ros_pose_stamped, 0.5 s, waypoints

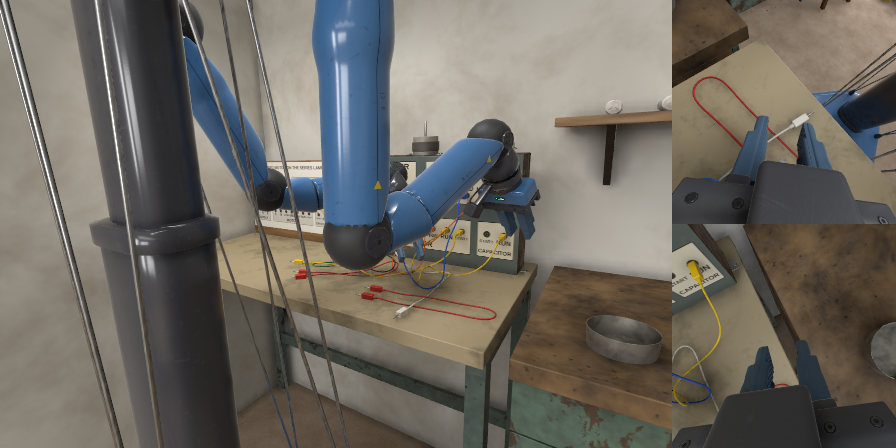R 458 -345 177, 54 -16 -83, -29 -96 0, 27. L 365 -144 119, -50 -46 -73, -67 74 0, 33. Base. Camera -365 -493 373, 78 59 -22, 60 -80 -5
right_pose: {position: {x: 0.4579, y: -0.3452, z: 0.1770}, orientation: {x: 0.946, y: -0.137, z: 0.292, w: 0.044}}
right_gripper: {position: 0.0267}
left_pose: {position: {x: 0.3653, y: -0.1441, z: 0.1189}, orientation: {x: 0.334, y: -0.868, z: 0.134, w: 0.343}}
left_gripper: {position: 0.0327}
base: {forward: 0.0000, left: 0.0000, turn_left: 0.000}

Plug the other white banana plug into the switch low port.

right_pose: {position: {x: 0.4578, y: -0.3452, z: 0.1771}, orientation: {x: 0.946, y: -0.137, z: 0.292, w: 0.043}}
left_pose: {position: {x: 0.3302, y: -0.1428, z: 0.0624}, orientation: {x: 0.149, y: -0.921, z: 0.059, w: 0.355}}
left_gripper: {position: 0.0342}
base: {forward: 0.0002, left: 0.0000, turn_left: 0.000}
